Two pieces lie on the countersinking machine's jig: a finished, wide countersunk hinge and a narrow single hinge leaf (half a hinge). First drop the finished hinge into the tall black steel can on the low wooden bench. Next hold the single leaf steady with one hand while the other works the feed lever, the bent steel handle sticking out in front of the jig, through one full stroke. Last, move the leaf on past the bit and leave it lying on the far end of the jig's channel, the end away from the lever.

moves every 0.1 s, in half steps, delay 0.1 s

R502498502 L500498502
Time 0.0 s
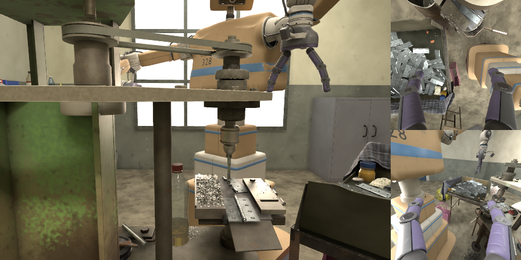C507 R466492490595510472472496404126t500426646i500574647e420454563 L568490412500600500430500571126t500575646i500426647e616398423

R502504502 L500504502
R500518502e506528484 L502516502e488504504
R500534502e506550480 L502534502e486516506
R502544504e506558480 L502544504e488528504
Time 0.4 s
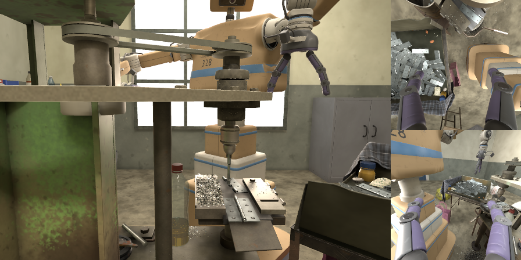C507 R466495490595510472472497404126t500426646i500574647e421456562 L568493412500600500430500571126t500575646i500426647e616398424

R500542502e506552480 L500542504e490530502
R502532502e504548484 L500530502e494530506
Re504532486 L500514502e496516506
hold
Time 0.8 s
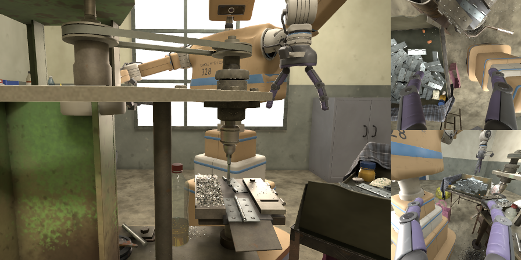C507 R465504490595510471472497404126t500426646i500574647e421468559 L568502412500600500430500571126t500575646i500426647e614404425

hold
hold
hold
R508508496502502504500t500502500i500498500 L498502498498476504500t500498500i500503500
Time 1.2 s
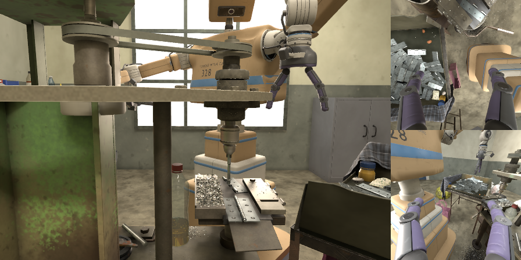C507 R465503490595510472472497404126t500426646i500574647e422469558 L568502412500600500430500571126t500575646i500426647e614405425

R516516488506506506500t500512500i500488500 L496508494498450506500t500488500i500512500
R524522480508508508500 L494512490500420508500t500488500i500512500
R527526473508510510500t500510499i500490499 L492514490502398512500t500490500i500511500
R529530469510512512500t500507499i500490499 L492516488502386514500t500493500i500511500
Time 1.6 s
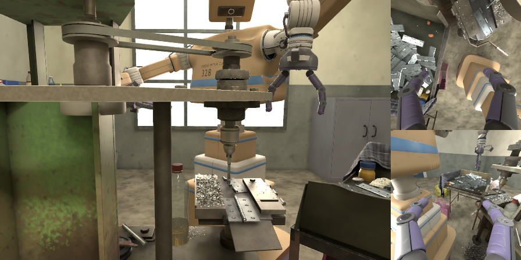C507 R469508486594516468468499405109t500437646i500562647e423473559 L566504410495600499406496535109t500563646i500438647e616407424

R531534467512514514500t500506500i500489500 L490518488504386516500t500495500i500511500
R531536467512514514500t500505500i500488500 L488520486508388518500t500495500i500511500
R531534467512514514500t500506500i500488500 L488520484512388520500t500494500i500511500
R531534467512514514500t500507500i500488500 L488522482516390522500t500493500i500511500
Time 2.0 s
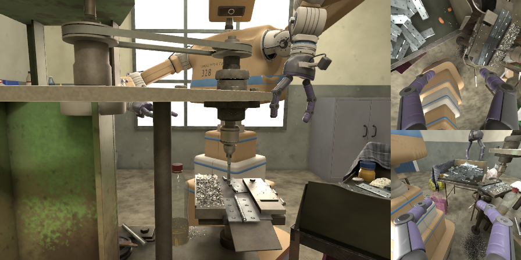C507 R475516479588527462459504409088t500445646i500549647e426480559 L563509407485599496412485454088t500556646i500451647e621414423

R531534467512514514500t500508500i500488500 L486522482518390524500t500492500i500511500
R529532469510514514500t500508500i500488500 L486522482522392524500t500492500i500505500
R527532469510514514500t500508500i500488500 L486524482526392523500t500492500i500505500
R527530471512514514500t500508500i500489500 L486524482530396521500t500492500i500504500
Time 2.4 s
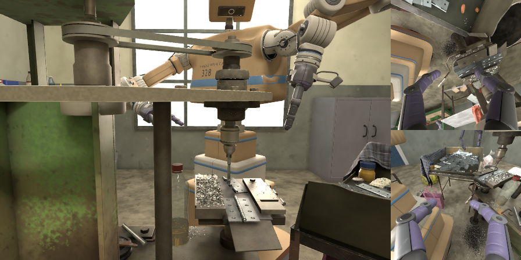C507 R482524471581539456450508414063t500455646i500535647e429484557 L560514402472596494476487404068t500546646i500461647e627426421

R527528473512514514500t500510500i500495500 L486522482532396523500t500492500
R525528473512514514500t500512500i500496500 L488522482537398525500t500497499i500507499e524568506
R526526475512514514500t500512500 L488524482541400527500t500489498i500519496e516548508
R524524478512514514500t500503500i500492499 L488524482545402525500t500498500i500499500
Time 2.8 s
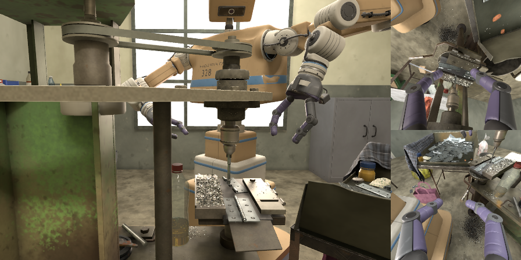C507 R487531465572551453441510420042t500468646i500527647e433487553 L556520398460591494549515414053t500537646i500468646e632439422

R524524478512514514500t500510497i500480494 L488522482551402525500
R524522478510512514500t500505499i500495499 L486522484555406525500
R522520478510512514500t500501501i500507502 L486524482556408523500
R520520480512514512500 L486524482558408521500
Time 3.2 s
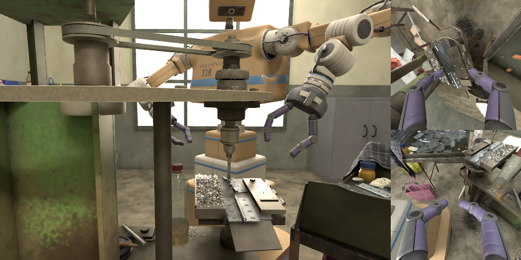C507 R492537459561563452432511428026t500476645i500518645e438489546 L552526393447585495585552487053t500535646i500466647e634445422

R518520482512514514500 L486524482562408523500
R518518484512514514500i500503500 L488522482564414523500
R518516482512514514500 L486522482568418523500
R520516482512512514500 L484522482572420519500
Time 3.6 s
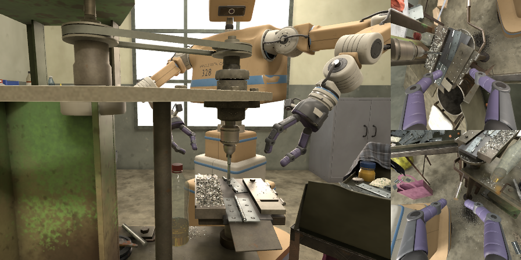C507 R496542454550573453424510436035t500474646i500525647e443489539 L549532388436577497559551563054t500535646i500465647e633453422

R520516482512512514500 L484520480574420517500
R518514484510512512500 L482518480568430513500
R516514486510512512500 L480518478562440511500
R514514486510512512500 L469520471544462511500
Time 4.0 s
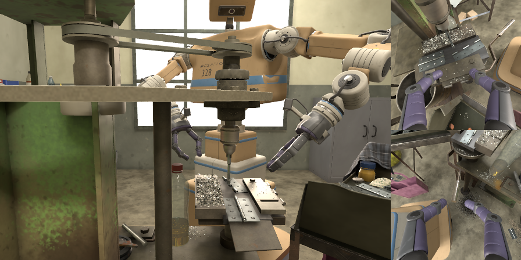C507 R499546450540580455418509443035t500474646i500526647e448488533 L545536384430572500517516597054t500535646i500465647e631464423

R514512486508510510500 L459522463526482511500
R512510488508508510500 L455520463510498510500
R512510492508508508500 L457512467498506506500
R510508494506508508500 L463508473494508502500
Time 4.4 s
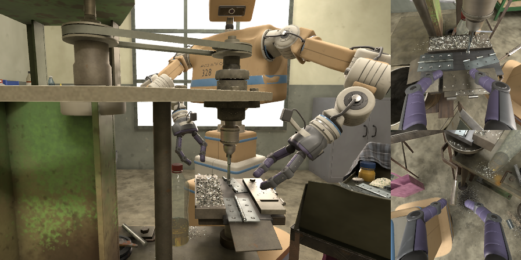C507 R501549447531585458414506449035t500474646i500526647e455486526 L537541376425566505505499600054t500536646i500465647e619476419

R510506494504506506500e530502483 L468506477494508502500
R508504496504504506500 L476504482496506502500
R506502498504504504500 L482502486496504500500
R502500498 L490500492496502500500
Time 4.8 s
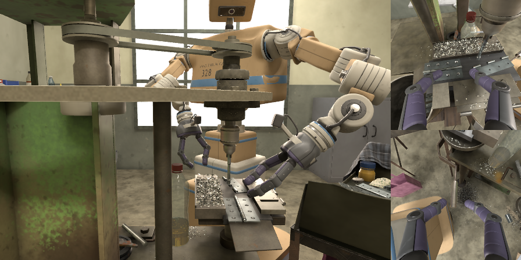C507 R503551446526588460412504453035t500474646i500526647e460486523 L530543371424564507511502599054t500536646i500465647e606477415

hold
L498496502
hold
hold
hold
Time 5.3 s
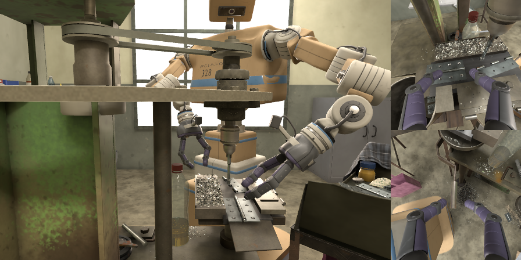C507 R503551445525588461412504454035t500474646i500526647e462485522 L529543370424564506512504599054t500536646i500465647e602477414

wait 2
R500494504 L502492508
R500494506
L502492508
hold
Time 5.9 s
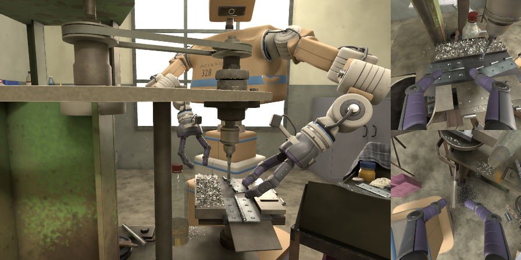C507 R503551446525588461411504454035t500474646i500526647e461485522 L530543370424564506511504599054t500536646i500465647e604477414

hold
hold
R502498502t500506500i500495500 L486506498500508500500
L476514492498514500500
R502500502t500506500i500495500 L476516490498510500500
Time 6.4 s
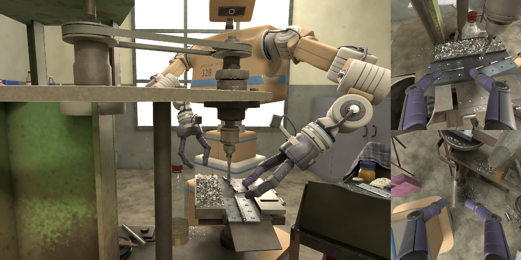C507 R504551446525588461411504454033t500475646i500525647e461485522 L529544370424564508514503599054t500536646i500465647e600476413

R502500502498500502500t500506500i500495500 L488514492496506500500
R504500502t500506500i500495500 L498510496496504500500
R504500502498500500500t500506500i500495500 L502508500
R502502502t500506500i500495500 L504506494500494498500
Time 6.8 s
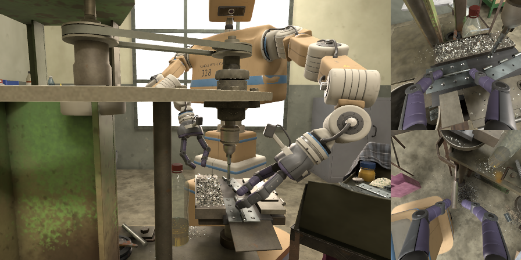C507 R504552445524588460412503454016t500484646i500517647e462486522 L525548368424564512520505598054t500536646i500465647e583474411

R500502502i500495500 L506502482500486498500
R502502502498500500500i500495500 L505500468498480500500
Rt500503499i500496499 L507500456498476500500
R502500502t500507497i500491496 L511500452496472498500t500499500
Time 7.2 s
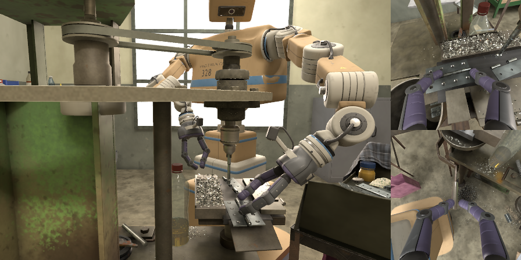C507 R504553445525588459412503454007t500489646i500512647e462486522 L526548363423564506512506599054t500536646i500465647e582474411

R502500500t500499500i500499500 L513500452494468498500e506506502
R502500500498502500500t500497501 L515500454496466498500e512506502
R502500502 L519502458496466498500t500498500e512508502
R502502502498500500500 L521506460498468498500e508510504
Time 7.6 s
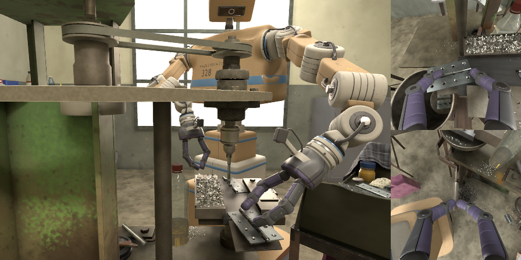C507 R505553445524588459411503454002t500490646i500509646e462487522 L528548351424564488491508599055t500537646i500465647e582475411

L523510460500468500500e502512504
R502500502 L525518455502470498500t500498500e494516508
R502500500 L523522458502474498500
R502500502 L510492478500484500500
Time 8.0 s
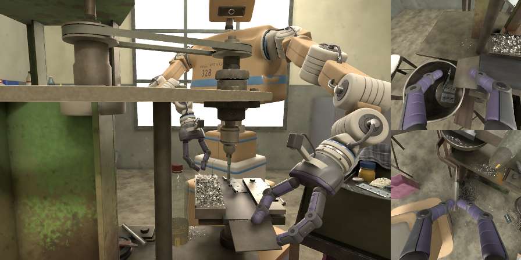C507 R505554444524587458411502454004t500490646i500510646e463487523 L533551340429564472468506594053t500534646i500465647e582477412

R502500504498500500500 L504470498498492500500t500501500e526492495
L498458524500504500500e568496497
R502500502 L497458544502512500500e586510508
L497472564502512502500e590528524
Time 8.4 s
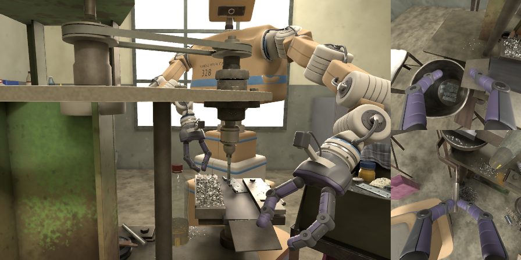C507 R506555444524587457411502454004t500490646i500510646e463488523 L533547339430564469464506593053t500535646i500465647e589476412

L496486578502508502500e587536534
R500498502498500500500 L494492592500508502500e583532540
R500500502 L490494604500508502500e575522541
R502500502 L488496616502508502500e569518543
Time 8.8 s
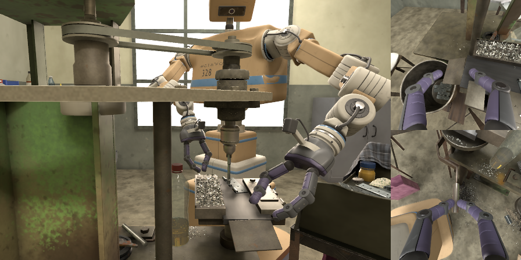C507 R506555444524587457411502454004t500490646i500510646e463488523 L533544354428564474470505595054t500535646i500465647e609483419

R502500502 L488498614502510502500e555514539
L490498612502510502500
R500500502498500500500 L492498610502510502500
L492498602502508502500
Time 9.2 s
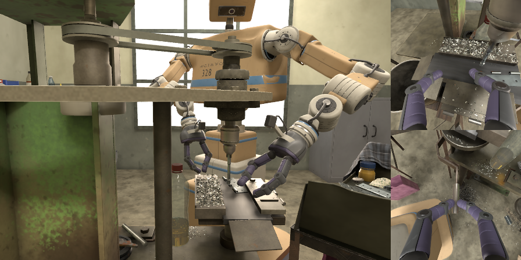C507 R506556444524587457411502454004t500489646i500510646e463488523 L530544380426565479476504597054t500535646i500465647e626485429

R502498502 L492498588502508502500
R502498502 L493498574
L495498558500504500500
L497498540500504500500
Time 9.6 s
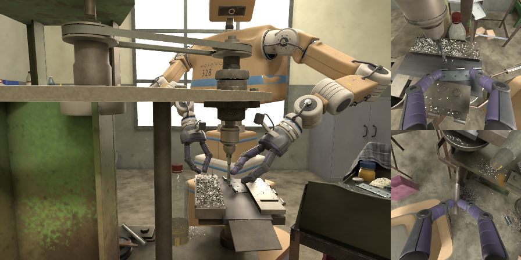C507 R506556444524587456411501454004t500489646i500510646e463489523 L529544396425564483480503598054t500535646i500465647e630485433

L498498522
hold
L500498504
hold
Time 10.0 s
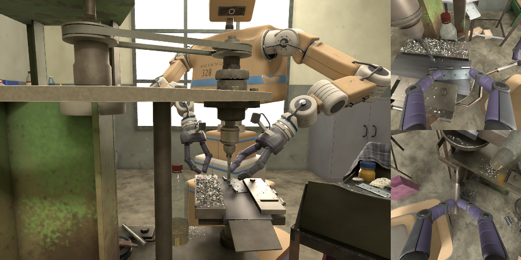C507 R506556444524587456411501454004t500489646i500510646e463489523 L529544401425564484482503598054t500535646i500465647e631486434

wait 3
L500496502
L500496500
hold
hold
L498498502t500499500i500501500
L494504504500498500500t500498500i500504500
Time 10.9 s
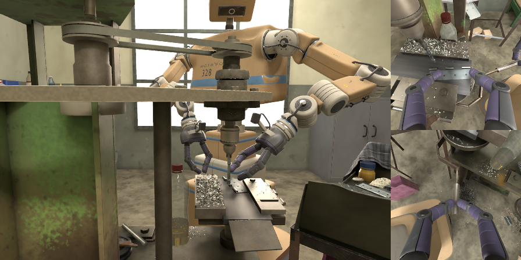C507 R506556444524587456411501454004t500489646i500510646e463489523 L529544401425564484482502598054t500535646i500465647e631486434

L488512508t500496499i500506499
L490514506t500498500i500503500
L496514504t500496499i500505499
L500512502t500500501i500499500
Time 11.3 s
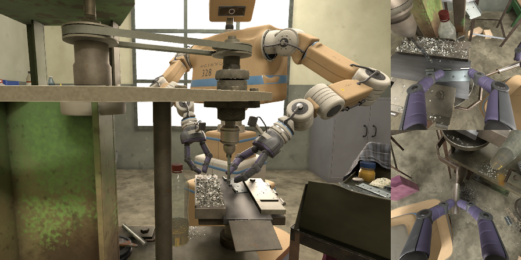C507 R506556444524587456411501454004t500489646i500510646e463489523 L527547402425564484481502598046t500532646i500469646e629488435

L500508502
Li500497501
Lt500501500
Li500496501
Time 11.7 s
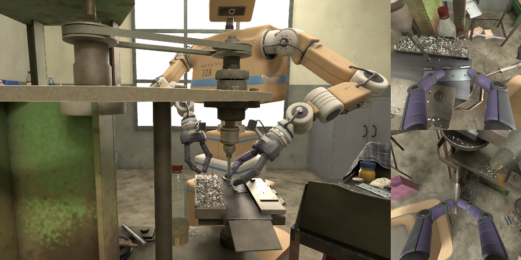C507 R506556444524587456411501454004t500489646i500510646e463489523 L527549402425564484481503598044t500531646i500471646e628490436

hold
R500498502t500505500i500496500 Lt500495500i500502501
R500508506496500500500 Li500503501
R500522510492500500500t500505500i500495500 L502504504t500499500i500504501
R500530512490500500500t500503498i500495498 Lt500500499
R500532510488502500500t500513494i500481491 Li500505500
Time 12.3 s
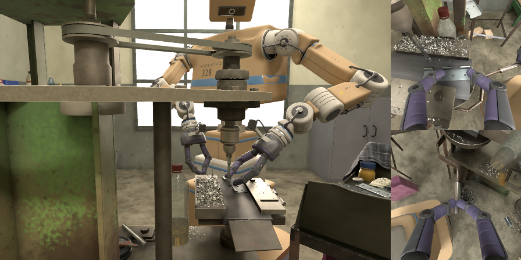C507 R506559445524585453411500454000t500494646i500508647e462492527 L527549402425564483481503598042t500530646i500471647e629490436

R502542514488500498500t500507497i500487495 L500502504t500497500i500502500
R500554514490500500500t500507497i500484493 L500498504t500495500i500504499
R498566514492498502500t500507497i500482492 L500496502
R498566512492500502500t500508497i500480492 L502496502t500496499
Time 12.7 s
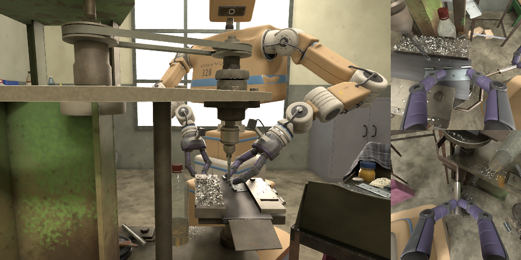C507 R507564445524579444411495455000t500496645i500512648e461497533 L526548402425564483481503598040t500529646i500473646e628489436

R498564508492500500500t500509496i500478491 L502496502
R498562506494500500500 L502496502
R498554506496500502500t500511495i500476489e518512502 L502498502
R498544504498500502500 L502500500
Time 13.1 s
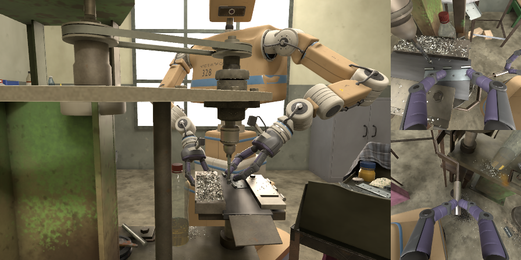C507 R507571446525575438411492455000t500495645i500512647e462501536 L526546402425564483481503598040t500529646i500473646e629489435

R498536504t500512494i500474488
R498532504t500513494i500473487 L502504502
R498530504504500502500t500514493i500471486 L502504502
hold
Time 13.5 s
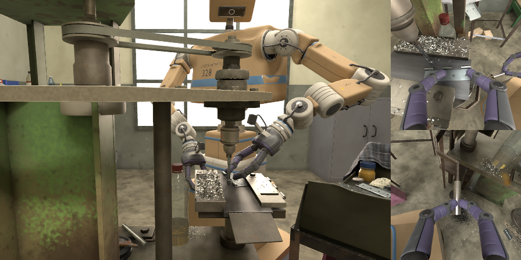C507 R507574446524573436411491456000t500495645i500512647e463502536 L526545402425564483481503598040t500529646i500473646e629488435

Rt500516492i500469484
hold
Rt500517491i500467482
R498528504504498500500
R498530504502498500500t500519490i500465481
R498530504i500464480
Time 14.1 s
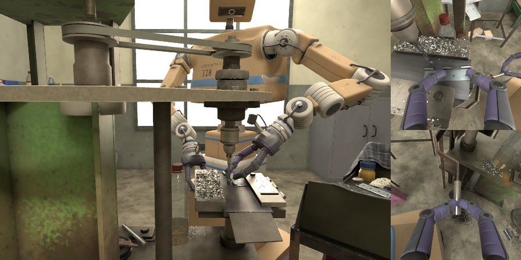C507 R507574446525572435411490455000t500495645i500512647e463502536 L526545402425564483481503598040t500529646i500473646e629488435

Rt500520489i500463479
R498530502506500502500t500521488i500462477
hold
R498528504t500522487i500460476
R498518504510500502500t500523487i500459475 L502508500
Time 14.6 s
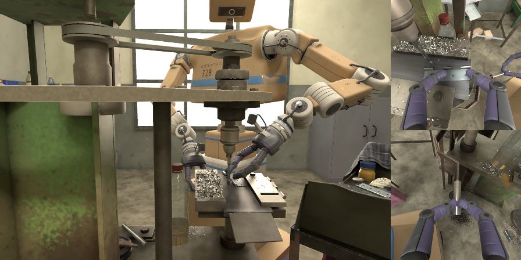C507 R507575446525571434411490456000t500495645i500512647e464502537 L526545402425564483481503598038t500529646i500474646e629488435

R498504506514500502500t500524486i500458474 L502510500
R498490506516500502500t500524485i500457472 L502514500
R498484506516498502500 L502514500
R498482504516498502500t500525484i500455470 L502516502
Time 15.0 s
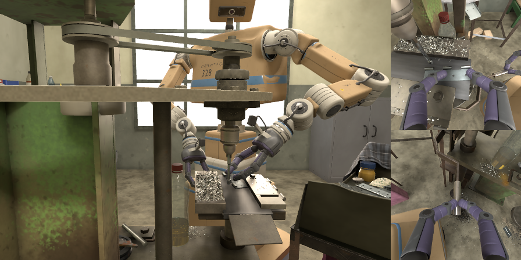C507 R507570446524576439411492455000t500496645i500512648e462500535 L526546402425564484481503598038t500529646i500475646e629489435

R498484504516500500500t500526484i500454469 L502514502
R498486502516500500500 L502514502
R498492502514498502500e507478474 L502512502
R498500504512498502500
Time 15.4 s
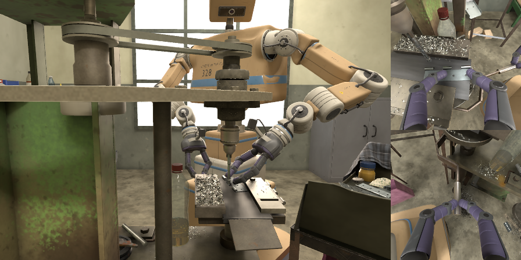C507 R507561445525581446411497455000t500496644i500513648e461496531 L527548402425564484481503598038t500529646i500475646e628490436

R498508506
hold
hold
R496498508508500502500i500455468 L502504486500502498500
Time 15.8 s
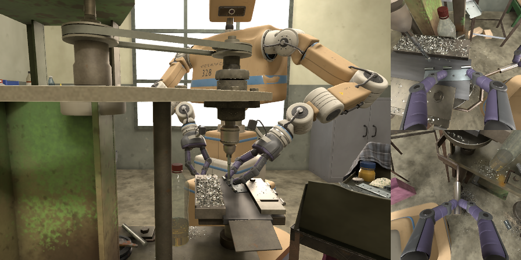C507 R507560445525582449411498454000t500496645i500512648e461494529 L527549402425564484481503598038t500529646i500475645e628490436

R492482508512500502500t500512492i500470482 L501502468500504498500t500497499i500501500
R490472508514500500500t500483500i500503496 L501502448500506498500t500498499i500496501
R492466504512500500500t500463503i500531500 L501502432498508500500t500494500i500492502
R494462500512500500500i500536501e512480478 L500502422498508500500t500497499i500496502
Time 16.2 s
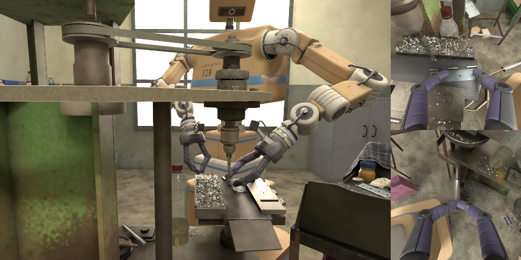C507 R505556446524586455411501454004t500488644i500508644e462491526 L527549397424564489487501599051t500547647i500479644e626489433

R494464500512500500500t500476501 L502502416498506498500t500485499i500499502
R494468500512500500500 L503504428500510498500i500497501
R494470504508500500500i500505500 L503504440498510498500i500503500
R498482504504500500500 L503504452500510498500
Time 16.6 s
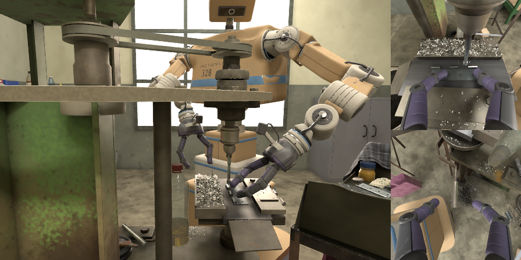C507 R504550446524589462411505455068t500457646i500542646e463487522 L526549380423563494494502600051t500542646i500475646e617487425

R500492504 L503504460500508498500
L501504468
L502502480500502498500
L504492492500502498500
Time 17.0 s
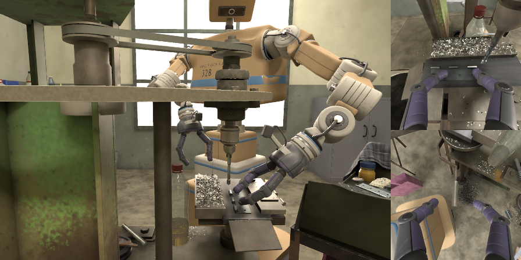C507 R504548446524590463411505455070t500457646i500543647e463485521 L526549372423563498500502600048t500541646i500477646e606484418

L510480500
L524464506t500496500i500497500
L542456509t500493500i500491501
R500498504 L556456511i500492501
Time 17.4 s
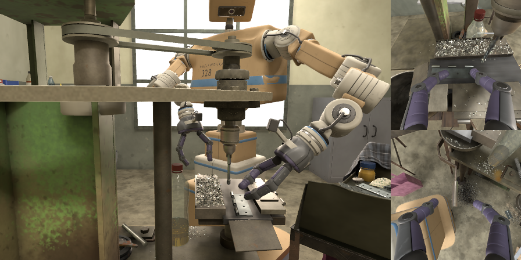C507 R504548446524590463411505455070t500457646i500543647e463485521 L530544371423564498500503600042t500536646i500477646e609482418

L562462511
L562468511
L554474511
L542476509
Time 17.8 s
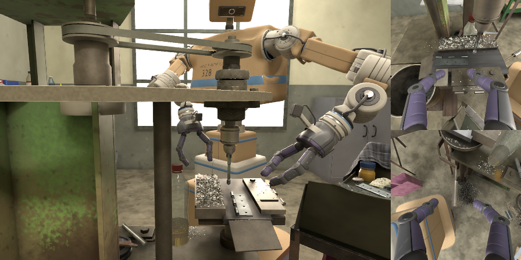C507 R504548446524590463411506455070t500457646i500543647e463485521 L543537373423564498500503600044t500531646i500471646e621477421

L530480507
L518488506
hold
hold
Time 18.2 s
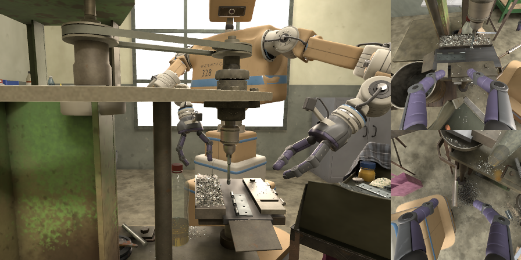C507 R504548446524590463411506455070t500457646i500543647e463485521 L548534374423564498500502600044t500531646i500471646e627473423

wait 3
L502498506
hold
hold
L500496504
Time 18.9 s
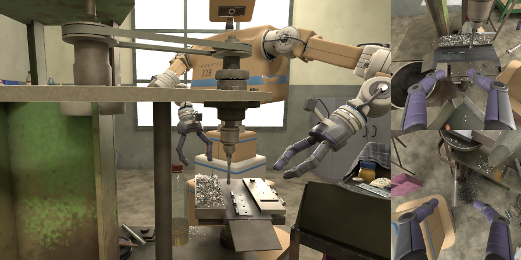C507 R504548446524590463411505455070t500457646i500543647e463485521 L548535374423564499500502600044t500531646i500471646e627473423

hold
hold
hold
hold
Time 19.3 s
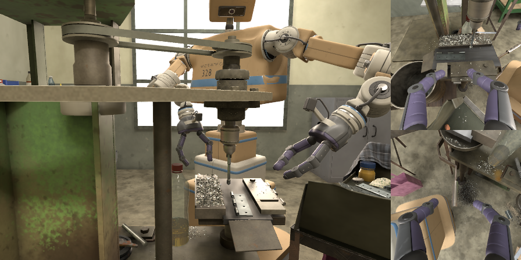C507 R504548446524590463411505455070t500457646i500543647e463485521 L548535374423564499500502600044t500531646i500471646e627473423

hold
hold
hold
hold
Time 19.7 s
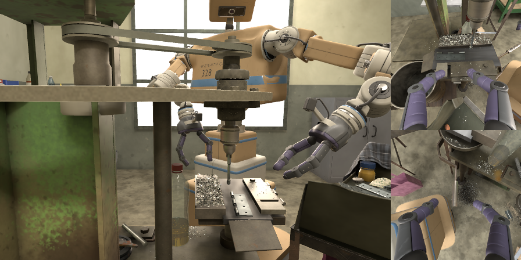C507 R504548446524590463411505455070t500457646i500543647e463485521 L548535374423564499500502600044t500531646i500471646e627473423

done
